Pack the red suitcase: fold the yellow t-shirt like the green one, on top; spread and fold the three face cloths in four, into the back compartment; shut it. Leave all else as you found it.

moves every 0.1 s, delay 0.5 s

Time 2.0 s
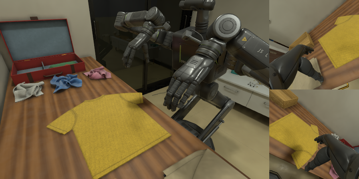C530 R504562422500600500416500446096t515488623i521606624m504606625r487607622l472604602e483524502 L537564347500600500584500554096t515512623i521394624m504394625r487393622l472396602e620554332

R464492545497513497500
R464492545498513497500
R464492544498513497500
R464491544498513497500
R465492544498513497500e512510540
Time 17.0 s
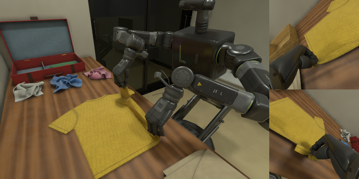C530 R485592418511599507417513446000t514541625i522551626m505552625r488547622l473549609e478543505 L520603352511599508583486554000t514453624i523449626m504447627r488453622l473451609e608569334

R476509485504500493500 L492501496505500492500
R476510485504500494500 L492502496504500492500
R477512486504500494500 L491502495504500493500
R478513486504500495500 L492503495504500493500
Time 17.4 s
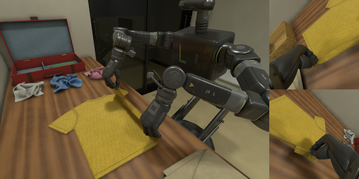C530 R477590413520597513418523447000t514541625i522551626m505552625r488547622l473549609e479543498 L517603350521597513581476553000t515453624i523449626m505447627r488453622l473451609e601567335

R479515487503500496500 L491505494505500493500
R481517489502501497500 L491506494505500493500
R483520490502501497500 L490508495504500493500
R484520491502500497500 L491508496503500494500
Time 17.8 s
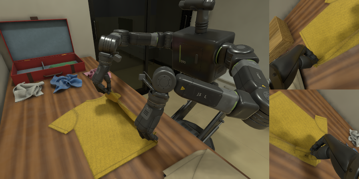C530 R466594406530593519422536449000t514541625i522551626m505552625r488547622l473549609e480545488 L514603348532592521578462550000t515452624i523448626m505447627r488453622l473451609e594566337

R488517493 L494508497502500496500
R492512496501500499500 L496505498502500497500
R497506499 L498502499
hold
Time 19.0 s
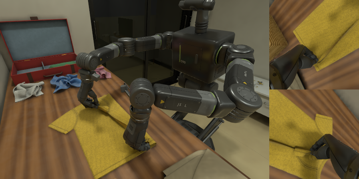C530 R452608397540588526426548453000t514541625i522551626m505553625r488547622l473549609e489553465 L508609344547583530570444545000t515451623i523449626m506446627r488453622l473451609e580566343

hold
Rt505537480r500501500 Lt505469482l500499500
Rt504526487i498489495m500495496r499506500l498505501 Lt503481490i497511495m499507495r499495500l499495500
Rt502502497i499505499m499507499r499517502l497514501 Lt501505498i498496499m498495497r499487501l498485501
Rt501484500i499516500m499511500r499519501l499517500 Lt501518501i499488499m499491497r500479500l499479500
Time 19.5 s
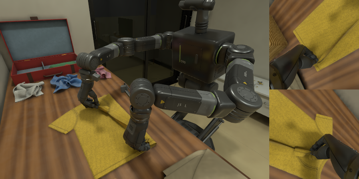C530 R452608397540588526426548452000t514541625i522551626m505553625r488547622l473549609e489553466 L508609344547583530570444545000t515451623i523449626m506446627r488453622l473451609e580566343

Rt501481500i499518499m500514500r500517499l501517499 Lt501526502i499484499m500487499r500481501
Rt500479501i498516499m500513501r501510499 Lt501525502i500484500m500487500r501490499l501491499
Rt500491500i499506499m500507500r501505499l501506499 Lt499512501i499491501m500493501r500496499l501496499
Rt500498500i500501500 Lt499503500i499498500l501498500
Rt500502500 Lr500499500
Li500501500
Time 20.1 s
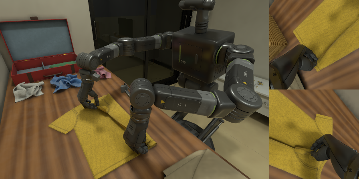C530 R452608397540588526426548453009t515536624i522560626m504560625r486563623l471563610e489553466 L508609344547583530570444545004t515460623i522442625m504440624r487438622l471435610e580566343

R500498501 L500499501t500499500
R497498499498500503500 L497498499498500503500
R494498497496500506500 L492497496496500506500
R489498494493500510500 L488496493494500510500
R485497492492500512500 L485496492492500512500
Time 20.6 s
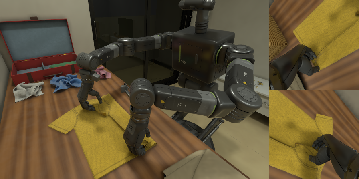C530 R452608397540588526426548453031t515524624i521570625m504570625r487570622l472572609e489553466 L508609344547583530570444545031t515476624i521431625m504430625r487430622l473428609e580566343

R484494491491500513500 L484494490491500513500
R485491491492500512500 L485490490492500513500
R486488492492500512500 L486487491492500512500
R488486493492500512500 L487485493493500511500e504495497
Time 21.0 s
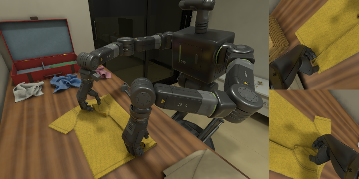C530 R450608395535591523424542451030t515524624i521570625m504570625r487570622l472572609e488552467 L505609342543586528572449547030t515476624i521431626m504430625r487430622l473428609e580566343

R489482495492500511500 L488482494493500511500
R492479496493500509500 L490480494493500511500
R494477497495500507500 L493478496493500510500
R497478498497500506500 L495478497494500509500
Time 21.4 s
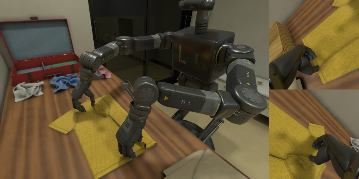C530 R444606391521597514419526448030t515524624i521570625m504570625r487570622l472572609e486552471 L499607338529594519579465551030t515476624i521431626m504430625r487430622l473428609e582566342

R498481499497500505500 L496481498496500507500
R499487501 L498487499497500505500
R499493501 L499493500
R500496501 L500496501
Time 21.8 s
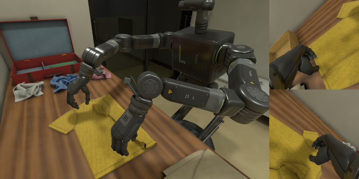C530 R439599388506600503416507446030t515524624i521570625m504570625r487570622l472572609e484549474 L493600335513599508583484553030t515476624i521431626m504430625r487430622l473428609e585564340

hold
hold
hold
hold
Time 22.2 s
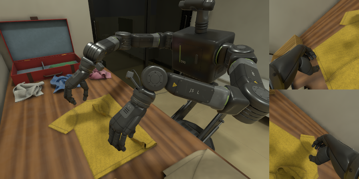C530 R438593387500600500416500446030t515524624i521570625m504570625r487570622l472572609e484546476 L491594333505600503584494554030t515476624i521431626m504430625r487430622l473428609e587563339

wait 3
R507499502499500502500t500493500i500506500m500506500r500506500l500507500 L505499503499500501500t500505500i500495500m500495500r500495500l500495500
R513499503498500503500t500488500i500512500m500512500r500512500l500512500 L511500505498500503500t500511500i500489500m500489500r500489500l500490500
R521500504497500504500t500486500i500514500m500514500r500512500l500514500 L517501507496500506500t500514500i500486500m500486500r500488500l501489500
R526502504496500505500t500490500r500510500 L521502508495500507500t500511500r500489500
R529505505496500506500 L522504508495500508500r500494500l500495500
R528507505496500507500 L521506508495500508500l499496500
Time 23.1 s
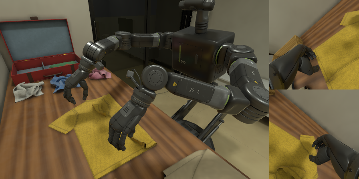C530 R437592387500600500416501446030t515524624i521570625m504570625r487570622l472572609e484546476 L491594333504600503584495554030t515476624i521431626m504430625r487430622l473428609e587563339

R526509505496500507500 L520509509495500509500
R525512505495500507500e498503508 L518512509494500509500e528508496
R522516505495500507500 L516515509495500508500
R519519504495500507500 L512516508495500507500
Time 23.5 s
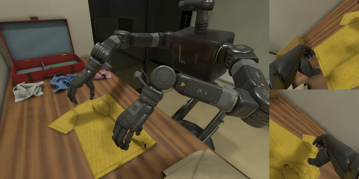C530 R444593388495600497416494446057t515511624i521583625m504583625r487582622l472586609e482545482 L496594335498600498584503554056t515488625i521418626m504417626r487418622l473417610e595566337

R515523504496500505500 L509519507496500506500
R510523504497500504500 L506520505497500505500
R506520503498500503500 L504516504498500503500
R503514502499500502500 L503511503499500502500
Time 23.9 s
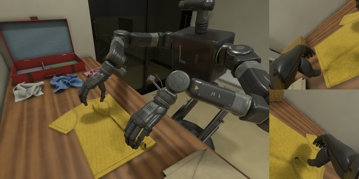C530 R454597389485598491417482447060t515509624i521584625m504584625r487585622l472587609e480546487 L504598338485598491583517553060t515491625i521416626m504416625r487415622l472413609e607569334

R498507500 L499505500
R492502500 L495501497
R486500499 L490499495
R483499499 L488499494
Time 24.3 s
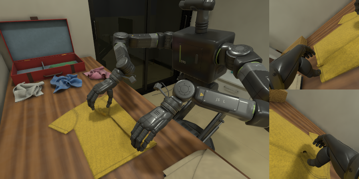C530 R460604390478596485419473448060t515509624i521584625m504584625r487585622l472587609e480551488 L507604340478596486581527552060t515491625i521416626m504416625r487415622l472413609e614574334

R481499498 L487500492
R481498498 L487500492
R481498498 L487499492
R481498498 L487499492
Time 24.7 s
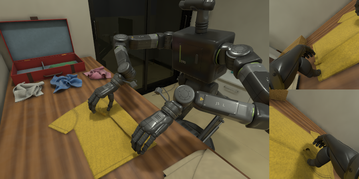C530 R459609390475596484420471448060t515509624i521584625m504584625r487585622l472587609e480553488 L507609340475596484580529552060t515491625i521416626m504416625r487415622l472413609e615575335

R481499498 L487499493e487498501
R481499498 L487500492
R482499498 L487499492
R482499498 L487500493
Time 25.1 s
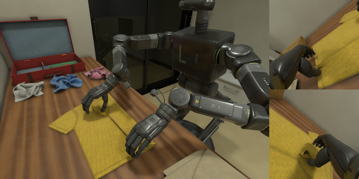C530 R452610389476596484419471448060t515509624i521584625m504584625r487585622l472587609e480554488 L502609337475596485580529552060t515491625i521416626m504416625r487415622l472413609e611576335

R482499498 L487499493
R481499498499500501500 L487497493
R481497498 L488493493
R483495497 L489490495t501500500
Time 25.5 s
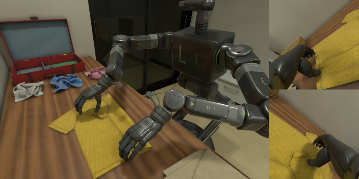C530 R444610388476596484420471448060t515509624i521584625m504584625r487585622l472587609e480554486 L497609333475596484580529552060t515491625i521416626m504416625r487415622l472413609e606576336

R486489496 L491487496
R489485497 L493486497
R491481498 L494483498
R494481499 L495484499
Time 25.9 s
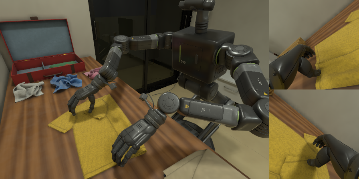C530 R437610386476596484420471448060t515509624i521584625m504584625r487585622l472587609e481555484 L492610330475596485581529552060t515491625i521416626m504416625r487415622l472413609e602576337

R496484499 L497486499
R498488499 L498490500t499500500
R500494500 L499494501
R500497501
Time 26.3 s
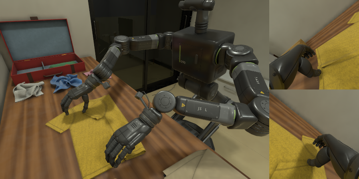C530 R431607385475596484420470448060t515509624i521584625m504584625r487585622l472587609e481554482 L487606328475596485580529552060t515491625i521416626m504416625r487415622l472413609e598574337

hold
hold
hold
L502499504501500497500
